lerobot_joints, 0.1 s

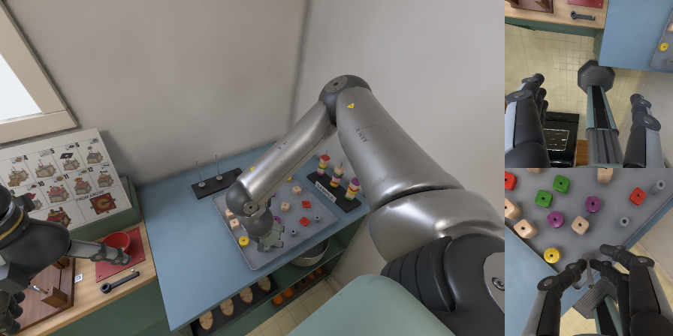R joints 101 34 -132 128 -75 -27 -46, 414 -277 96, 22 -31 -93, -67 -74 9, 1, tips 0 -11 146, 23 25 147, 0 7 146, -23 25 147. L joints 138 34 -112 130 -69 34 -85, 389 133 365, 0 0 -100, 0 -100 0, 126, tips 0 76 145, 23 -74 147, 0 -74 147, -23 -74 147. Torso joints 846. Base. Head -32 42. Camera 126 -44 729, 63 -39 -67, -53 -85 0
{"right_j1.pos": 100.6, "right_j2.pos": 34.4, "right_j3.pos": -131.7, "right_j4.pos": 127.8, "right_j5.pos": -74.8, "right_j6.pos": -26.8, "right_j7.pos": -46.0, "right_grip.pos": 1, "right_thumb_x.pos": 0.0, "right_thumb_y.pos": -11.3, "right_thumb_z.pos": 145.7, "right_index_x.pos": 23.0, "right_index_y.pos": 24.8, "right_index_z.pos": 146.8, "right_middle_x.pos": 0.0, "right_middle_y.pos": 7.5, "right_middle_z.pos": 146.5, "right_ring_x.pos": -23.0, "right_ring_y.pos": 24.8, "right_ring_z.pos": 146.8, "left_j1.pos": 137.9, "left_j2.pos": 33.9, "left_j3.pos": -111.9, "left_j4.pos": 130.2, "left_j5.pos": -69.2, "left_j6.pos": 33.8, "left_j7.pos": -85.0, "left_grip.pos": 100, "left_thumb_x.pos": 0.0, "left_thumb_y.pos": 75.7, "left_thumb_z.pos": 144.9, "left_index_x.pos": 23.0, "left_index_y.pos": -74.0, "left_index_z.pos": 146.6, "left_middle_x.pos": 0.0, "left_middle_y.pos": -74.0, "left_middle_z.pos": 146.6, "left_ring_x.pos": -23.0, "left_ring_y.pos": -74.0, "left_ring_z.pos": 146.6, "t1.pos": 845.7, "forward.pos": 0.0, "left.pos": 0.0, "turn_left.pos": 0.0, "pan.pos": -31.8, "tilt.pos": 41.7}

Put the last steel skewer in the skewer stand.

{"right_j1.pos": 101.6, "right_j2.pos": 34.7, "right_j3.pos": -131.3, "right_j4.pos": 128.8, "right_j5.pos": -75.4, "right_j6.pos": -26.0, "right_j7.pos": -45.7, "right_grip.pos": 0, "right_thumb_x.pos": 0.0, "right_thumb_y.pos": -5.3, "right_thumb_z.pos": 143.7, "right_index_x.pos": 23.0, "right_index_y.pos": 25.1, "right_index_z.pos": 146.9, "right_middle_x.pos": 0.0, "right_middle_y.pos": -0.7, "right_middle_z.pos": 142.5, "right_ring_x.pos": -23.0, "right_ring_y.pos": 25.1, "right_ring_z.pos": 146.9, "left_j1.pos": 137.9, "left_j2.pos": 33.9, "left_j3.pos": -111.9, "left_j4.pos": 130.2, "left_j5.pos": -69.2, "left_j6.pos": 33.8, "left_j7.pos": -85.0, "left_grip.pos": 100, "left_thumb_x.pos": 0.0, "left_thumb_y.pos": 75.7, "left_thumb_z.pos": 144.9, "left_index_x.pos": 23.0, "left_index_y.pos": -74.0, "left_index_z.pos": 146.6, "left_middle_x.pos": 0.0, "left_middle_y.pos": -74.0, "left_middle_z.pos": 146.6, "left_ring_x.pos": -23.0, "left_ring_y.pos": -74.0, "left_ring_z.pos": 146.6, "t1.pos": 845.7, "forward.pos": 0.0, "left.pos": 0.0, "turn_left.pos": 0.0, "pan.pos": -31.7, "tilt.pos": 41.7}
